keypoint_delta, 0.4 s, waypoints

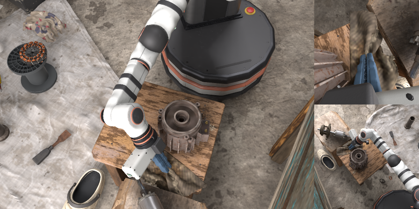R 1 895 287, 45 81 -39, -50 -13 -86, 3. Camera 1314, -2 88 48, 100 3 0

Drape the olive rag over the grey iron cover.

R495500490485500480488499489
